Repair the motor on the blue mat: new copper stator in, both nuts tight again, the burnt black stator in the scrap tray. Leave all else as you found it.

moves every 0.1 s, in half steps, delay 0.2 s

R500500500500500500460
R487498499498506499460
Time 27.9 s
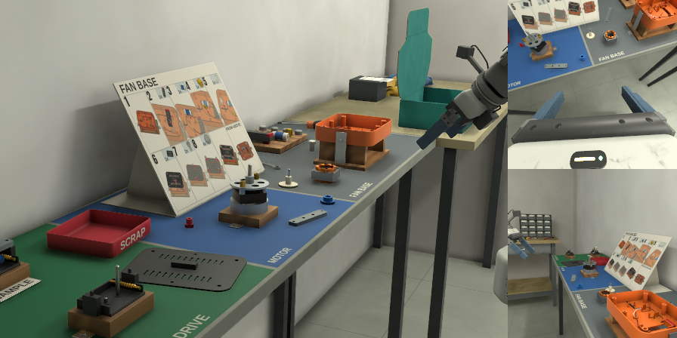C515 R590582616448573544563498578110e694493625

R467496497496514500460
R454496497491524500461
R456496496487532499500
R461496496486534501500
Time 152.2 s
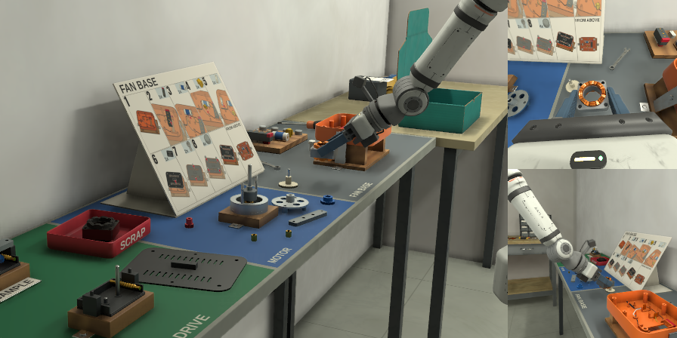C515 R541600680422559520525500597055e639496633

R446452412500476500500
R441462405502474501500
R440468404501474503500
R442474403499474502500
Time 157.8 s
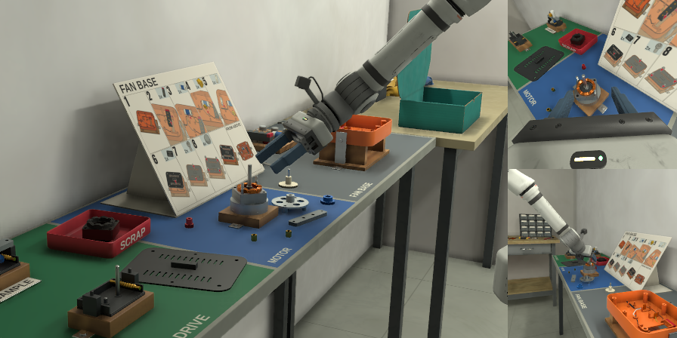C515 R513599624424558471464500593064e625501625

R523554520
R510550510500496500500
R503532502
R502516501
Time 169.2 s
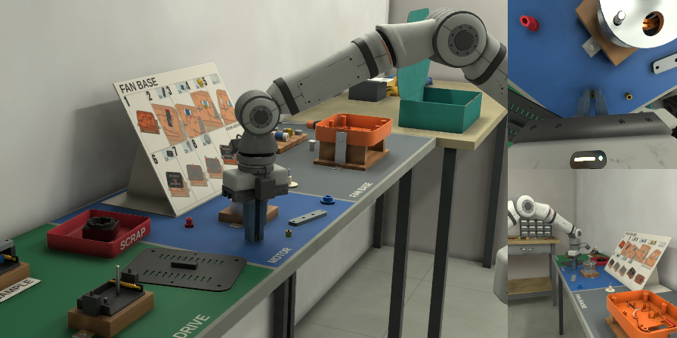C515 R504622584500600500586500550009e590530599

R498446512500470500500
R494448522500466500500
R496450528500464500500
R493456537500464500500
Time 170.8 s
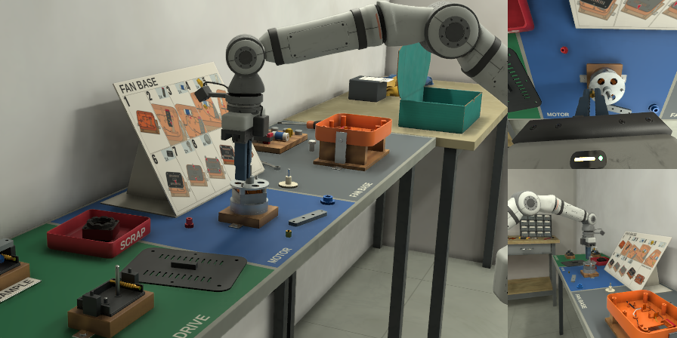C515 R498602607500600500535500594009e590528611

R500504500
R500508500
R502510501
R502508501
R500506500
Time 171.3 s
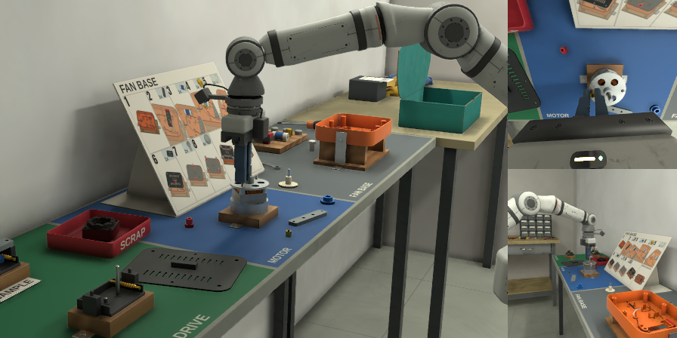C515 R498603607500600500535500594009e590529611

R500506500
R500504500
hold
hold
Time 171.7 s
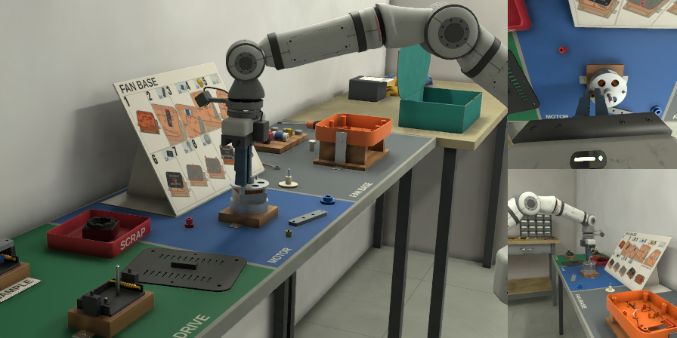C515 R498604607500600500535500594009e590529611

R500502500500546500500
R500504500500592500500
R500504500500614500500
R500504500501616498500
R500504500501616498500
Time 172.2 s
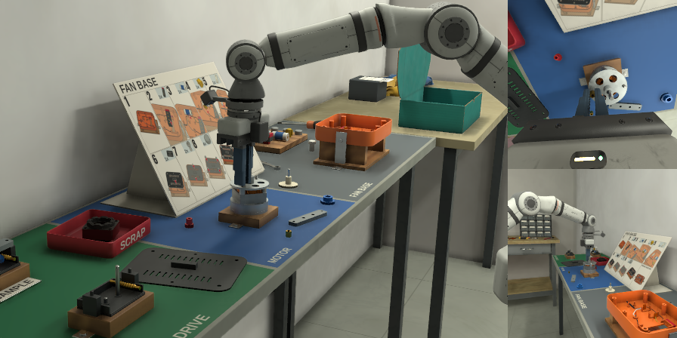C515 R498604607499600500577501564009e590529610

R500504500500616500500
R500504500500616500500
R500504500501616498500
R500504500501616498500
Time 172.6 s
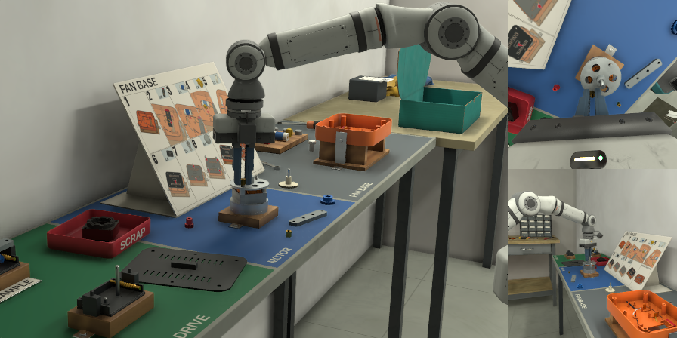C515 R498604607499600500600501497009e590529610

R500504500501616498500
R500504500500616500500
R500504500500616500500
R500504500498616499500
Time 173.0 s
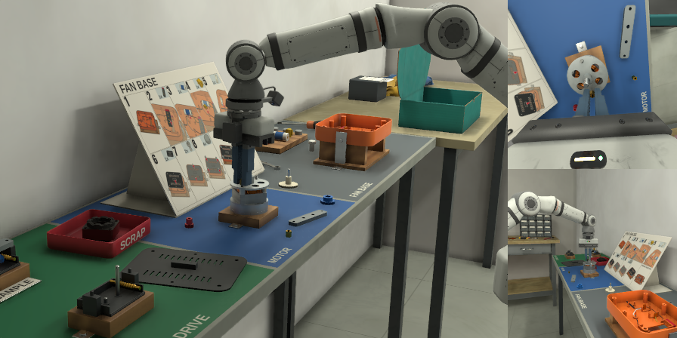C515 R498604607500600501565501424009e590529610

R500504500498616499500
R500504500500616500500
R500504500500616500500
R500504500498616499500
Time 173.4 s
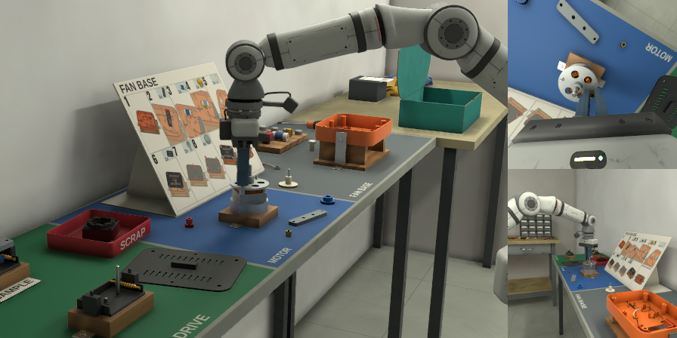C515 R498604607500600500477500403009e590529610

R500504500498616499500
R500504500500616500500
R500504500500616500500
R500504500500616500500
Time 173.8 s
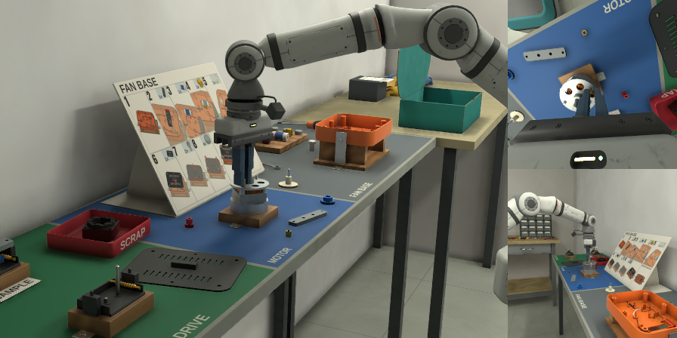C515 R498604607500600500418500443009e589529610

R500504500500616500500
R500504500500616500500
R500504500500616500500
R500504500500616500500
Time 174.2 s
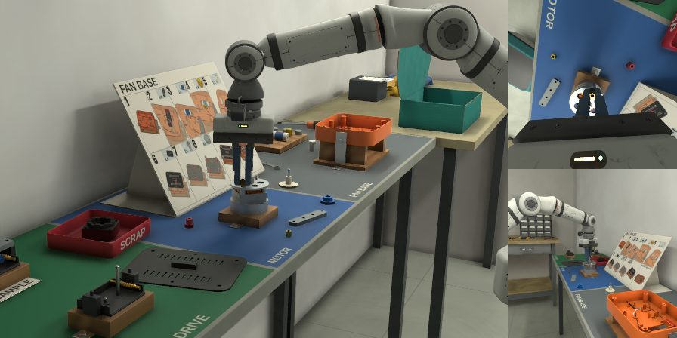C515 R498604607500600500402500522009e589529611

R500504500500612500500
R500504500500592500500
R500504500500568500500
R500504500500538500500
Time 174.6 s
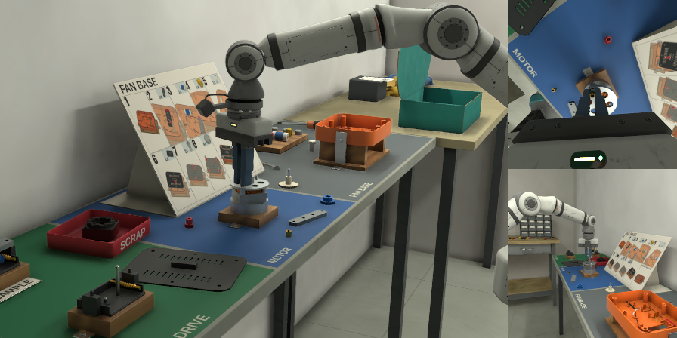C515 R498604607500600500448500585009e590529611

hold
hold
hold
R500502500
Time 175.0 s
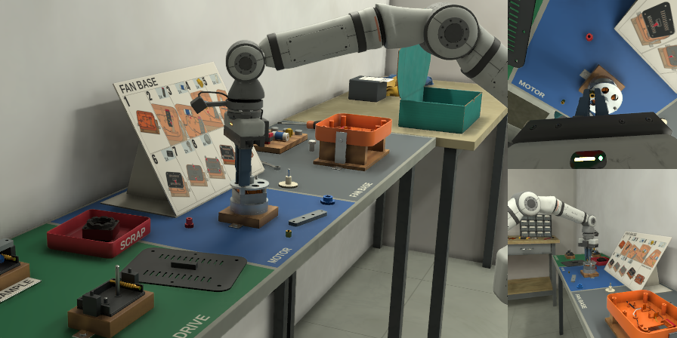C515 R498604607500600500469500595009e590529611

R500500500500500500510
R500500500500500500507
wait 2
R500500500500494500500
R500500500500454500500
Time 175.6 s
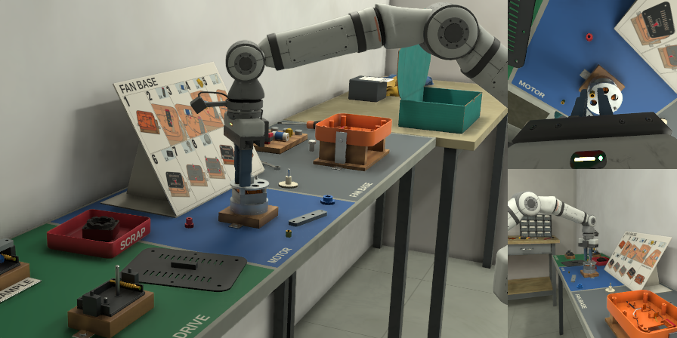C515 R498604607500600500469500595016e590529611

R500500500500412500500
R500498500500390500500
R500498500500384500500
R500500500500384500500
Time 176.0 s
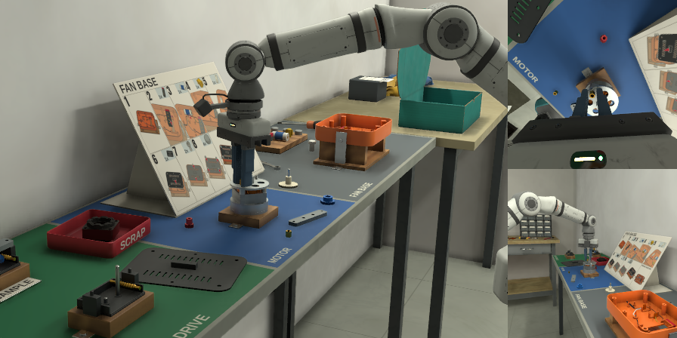C515 R498604607500600500426500567016e589529611

R502500501500384500500
R503500499500384500500
R501498498500386500500
R500500500500386500500
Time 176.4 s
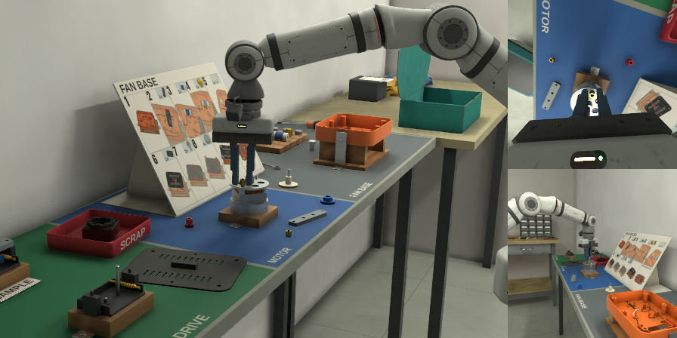C515 R498604608500600500401500489016e590529611

R500500500500384500500
R500500500498384499500
R500498500498384499500
R500500500500384500500
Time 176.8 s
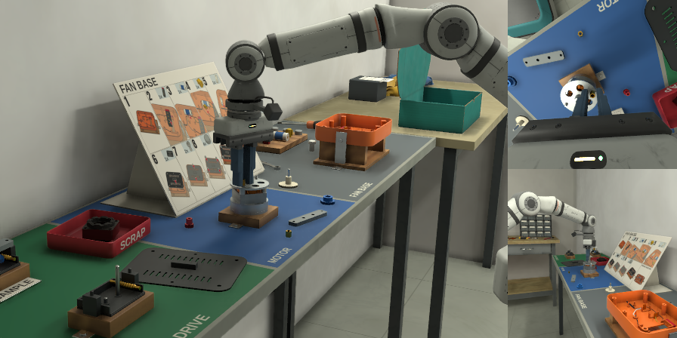C515 R498604607500600500442500419016e589529610

R502498501500386500500
R500498500500386500500
R500500500500384500500
R500500500500384500500
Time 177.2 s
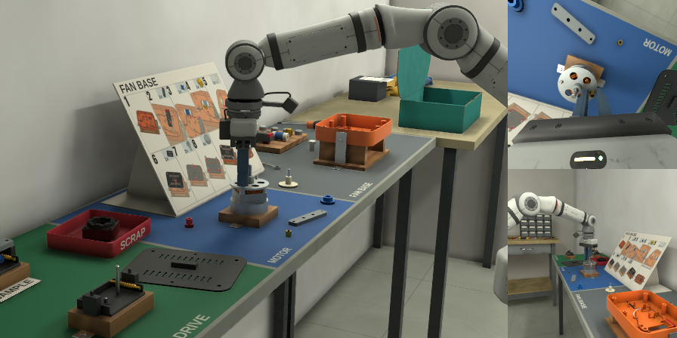C515 R498604607500600500521500402016e589529611

R500500500500384500500
R500500500500384500500
R500500500500386500500
R500498500500386500500
